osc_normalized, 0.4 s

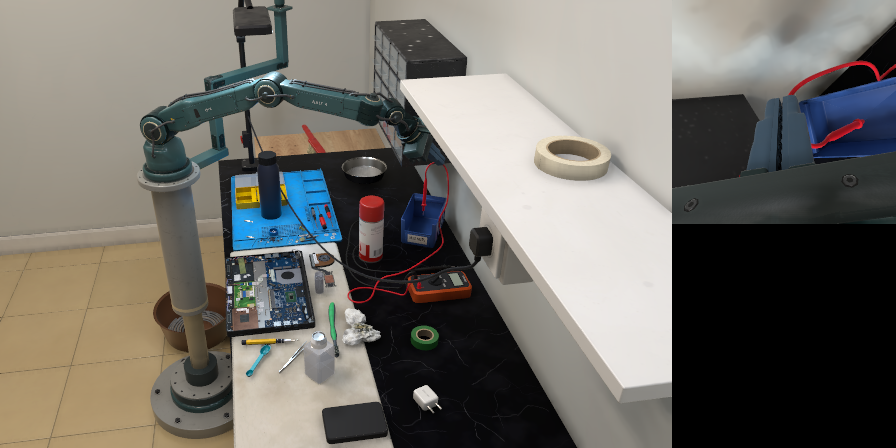R 673 365 248, 34 59 -73, 24 -81 -54, 1. Camera 1360 -1024 994, -51 68 -53, 81 59 -1

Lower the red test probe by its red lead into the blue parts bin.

[0.005, -0.012, -0.335, 0.023, 0.058, -0.069, 1.00]
